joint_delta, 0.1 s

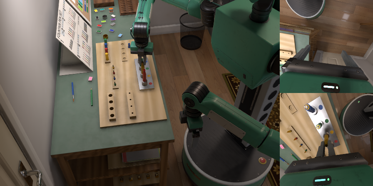R joints 77 81 -82 131 85 -88 1, 404 -368 131, -1 0 -100, -76 65 1, 11. L joints 90 43 -77 111 -86 102 -136, 531 179 244, 0 0 -100, 42 91 0, 110. Torso joints 592. Base. Camera 1037 690 1230, -34 -59 -73, -85 53 -4

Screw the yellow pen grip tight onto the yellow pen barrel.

R503497497498500496807489 B500500500
